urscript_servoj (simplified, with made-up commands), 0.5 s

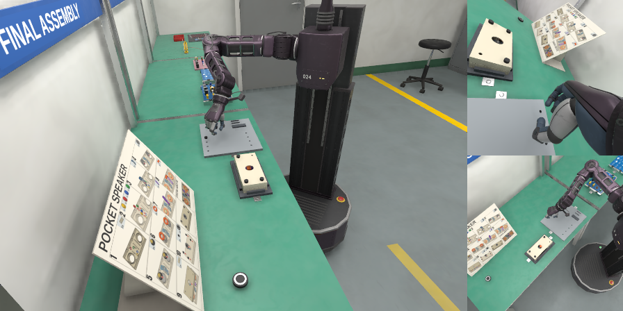R joints 100 74 -118 122 47 -53 67, 466 -277 68, 0 0 -100, 100 -3 0, 14, tips 14 20 91, 14 58 92, 5 36 62, -9 34 55, -19 34 49. Torso joints 619. Base. Camera 1288 281 624, -71 -42 -56, -48 87 -5
servoj([1.7429, 1.2878, -2.0553, 2.1233, 0.8202, -0.9238, 1.1646])
rq_move(211)
set_thumb([0.014, 0.020, 0.091])
set_index([0.014, 0.058, 0.092])
set_middle([0.005, 0.036, 0.062])
set_ring([-0.009, 0.034, 0.055])
set_little([-0.019, 0.034, 0.049])
set_torso([0.619])
set_base([0.000, 0.000, 0.0000])

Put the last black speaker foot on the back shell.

servoj([1.6652, 1.5291, -2.0670, 2.0324, 0.8663, -0.7154, 0.8754])
rq_move(210)
set_middle([0.005, 0.036, 0.061])
set_little([-0.018, 0.034, 0.049])
set_torso([0.621])
set_base([0.000, 0.000, 0.0002])
